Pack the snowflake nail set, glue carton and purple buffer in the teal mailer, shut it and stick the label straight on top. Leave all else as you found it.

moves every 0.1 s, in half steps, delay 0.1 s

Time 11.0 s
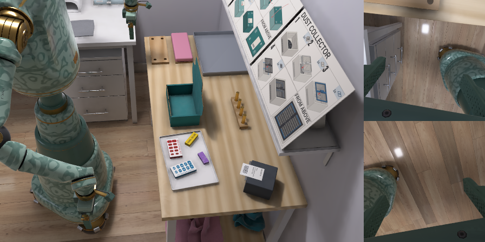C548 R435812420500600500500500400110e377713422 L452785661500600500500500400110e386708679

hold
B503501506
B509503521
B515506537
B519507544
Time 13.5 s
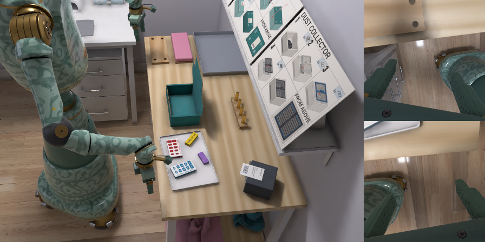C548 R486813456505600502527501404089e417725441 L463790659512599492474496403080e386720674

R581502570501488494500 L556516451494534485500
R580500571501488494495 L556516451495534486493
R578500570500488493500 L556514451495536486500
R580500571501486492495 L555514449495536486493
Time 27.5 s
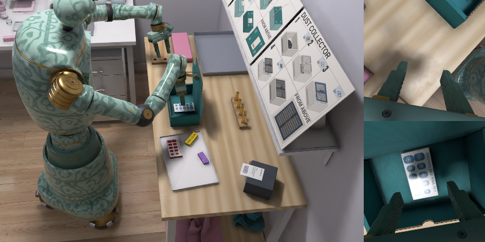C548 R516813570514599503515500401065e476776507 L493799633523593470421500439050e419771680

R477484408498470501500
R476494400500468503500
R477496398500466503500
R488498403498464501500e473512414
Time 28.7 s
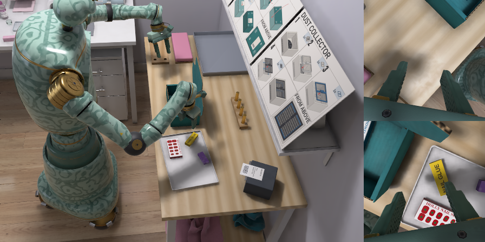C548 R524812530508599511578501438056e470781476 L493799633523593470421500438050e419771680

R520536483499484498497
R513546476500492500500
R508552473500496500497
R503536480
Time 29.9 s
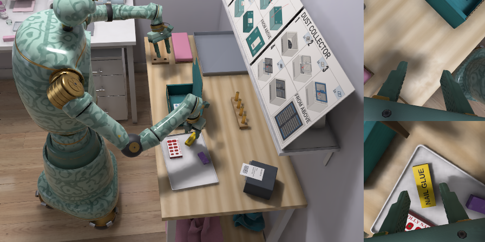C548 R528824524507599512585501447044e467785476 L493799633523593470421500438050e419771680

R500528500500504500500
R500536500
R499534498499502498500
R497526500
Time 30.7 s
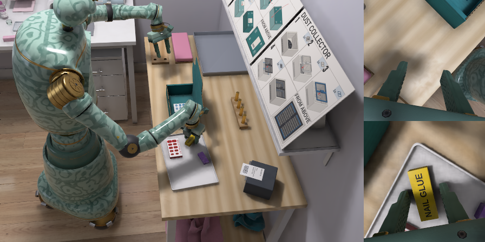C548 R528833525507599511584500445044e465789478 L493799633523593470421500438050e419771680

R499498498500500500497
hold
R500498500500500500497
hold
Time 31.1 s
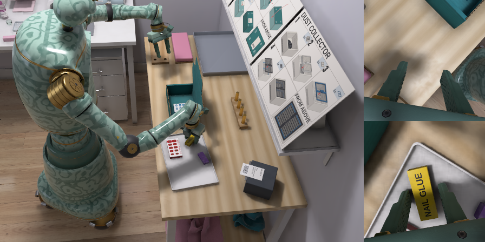C548 R528833524507599511584500445038e464789478 L493799633523593470421500438050e419771680

R498500501500500500497
hold
R497500500500500500497
R500498500
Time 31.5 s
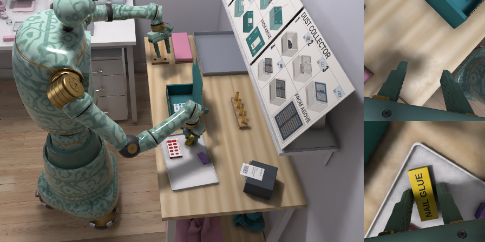C548 R528833524507599511584500445032e464789478 L493799633523593470421500438050e419771680

R500498500500500500497
R500498500
R499498498500500500497
hold
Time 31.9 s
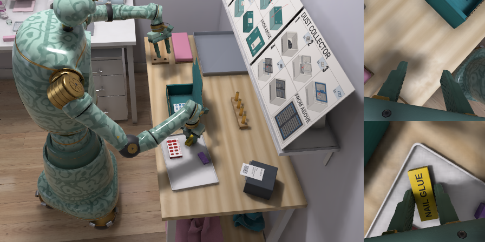C548 R528833524507599511584500445026e465789478 L493799633523593470421500438050e419771680

R500500500502500499497
hold
R498500501500500500500
hold
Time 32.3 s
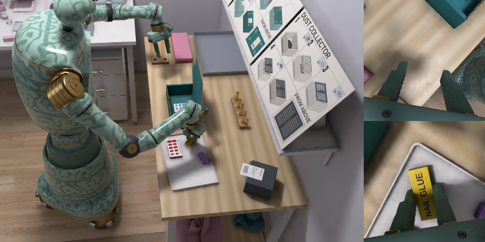C548 R528832524507599512584500445025e464789478 L493799633523593470421500438050e419771680

hold
hold
R499466498
R497434500
R493424505500504500500
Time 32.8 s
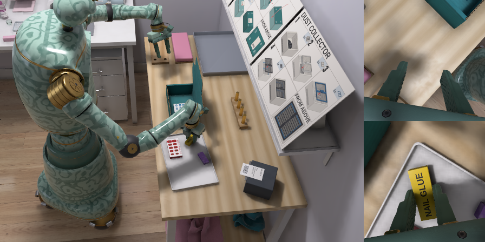C548 R528830524507599512584500445025e465788478 L493799633523593470421500438050e419771680

R485430510500510500500
R471442518500520500500
R458454527500528500500
R448462534501534502500
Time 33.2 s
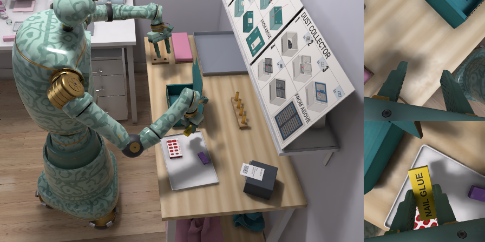C548 R525816527509599511579500439025e468784475 L493799633523593470421500438050e419771680

R443468540501534502500
R441480552498534501500e510490507
R446490565498534501500
R463496580501534502500
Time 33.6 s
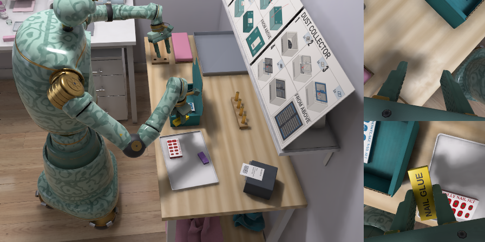C548 R513810535511599508562500421025e470781474 L493799633523593470421500439050e419771680

R482500586501532502500
R493502591501530502500e521494578
R496502591500530500500e516496584
R496500591502530499500e511492585
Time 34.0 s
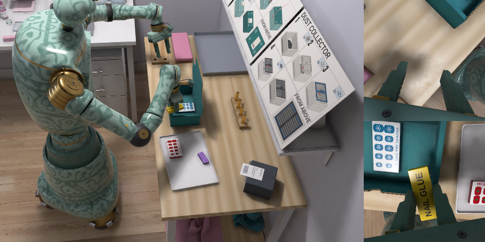C548 R508810553512599505541500409025e474779487 L493799633523593470421500438050e419771680

R496500591502530499500e508488585
R496502591502530499500e503484588
R497502586502530499500e498484584
R496500554502518499500
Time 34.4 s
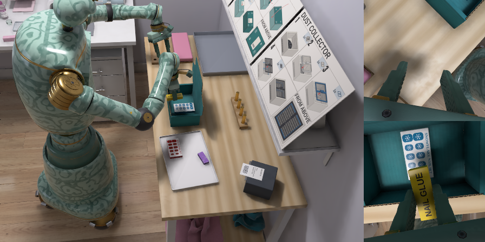C548 R507810572513599502519500402025e476776505 L493799633523593470421500438050e419771680

R497500520502506499500
R500498500
hold
hold
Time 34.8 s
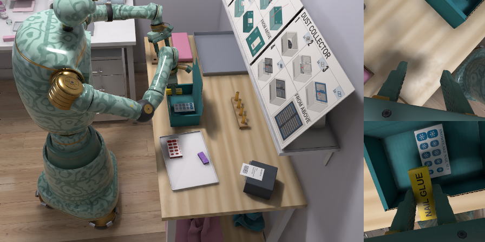C548 R506811579513599502511500401025e475775512 L493799633523593470421500439050e419771680

hold
R522504517
R543508533
R550514540
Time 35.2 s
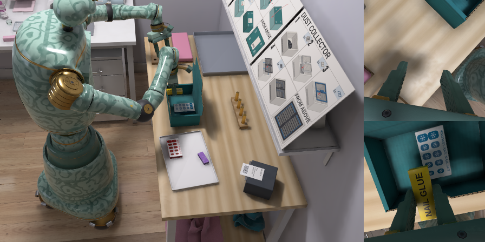C548 R508811580513599502511500401025e475774514 L493799633523593470421500438050e419771680

R544522535
R529542521
R514562510
R505572504
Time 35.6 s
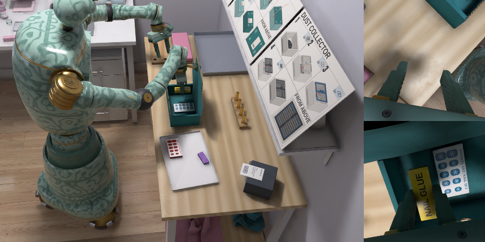C548 R517816587513599501511500401025e474770524 L493799633523593470421500438050e419771680

R501568502
R498552501
R497536500
R499518498
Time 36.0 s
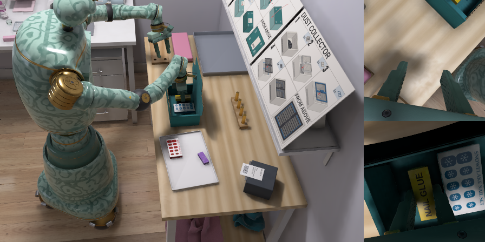C548 R518830588513599502511500401025e471774526 L493799633523593470421500438050e419771680

R499506498500498500510
hold
hold
hold
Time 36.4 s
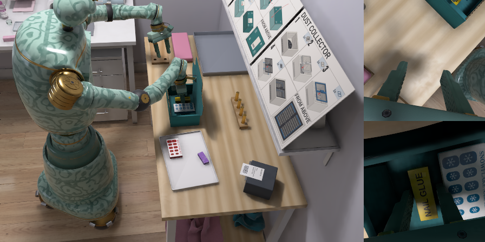C548 R518833588513599502512500401035e470774526 L493799633523593470421500438050e419771680

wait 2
R497470500
R494438499
R488412496500502500500
R481406491500504500500
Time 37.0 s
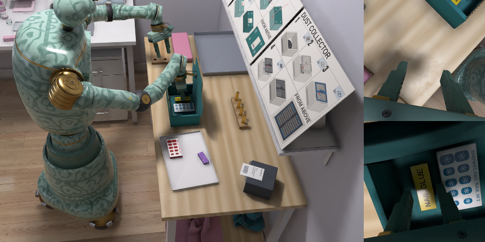C548 R517825588513599502512500401035e472774525 L493799633523593470421500439050e419771680

R480424465500510500500e518496460
R483450434500518500500
R488476406498526501500
R490490392498532501500
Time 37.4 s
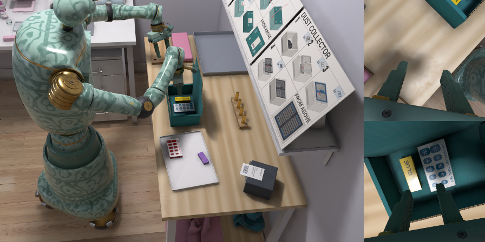C548 R513810578514599501502501400035e475774516 L493799633523593470421500439050e419771680

R489496388498534501500
R489498383498534501500
R489498383498534501500
R490496385500534503500e499476391
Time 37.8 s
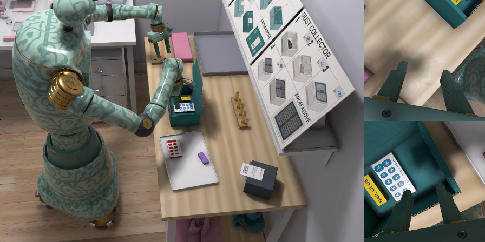C548 R512810554515599498478501402035e477776494 L493799633523593470421500439050e419771680

R493496385500534503500
R498498386500536503500
R509500391500536503500
R524500395498536501500e478488435
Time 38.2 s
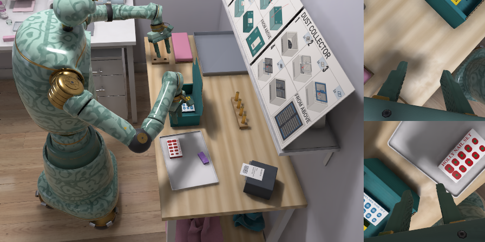C548 R512809531513599495455501411035e475772472 L493799633523593470421500439050e419771680

R541502402498538501500e482492454
R554504413498538501503e490492473
R561506430498538501500e500492493
R564508448500540500504
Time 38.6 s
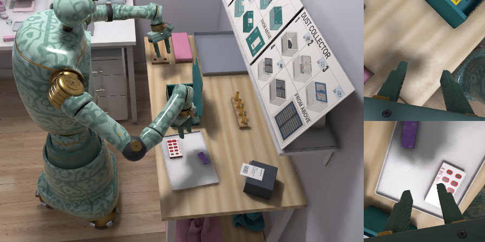C548 R521810511509599491432500427038e471770461 L493799633523593470421500438050e419771680

R565508467499538498500
R563512478499536498500
R553522482499530498500
R541534478499522498500
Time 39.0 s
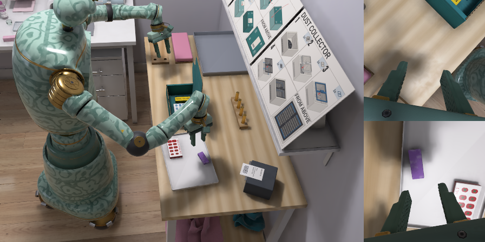C548 R535813504506599489414499448041e474768466 L493799633523593470421500438050e419771680

R526548472500512497500
R514554471500504497503
R505538482
R501514494
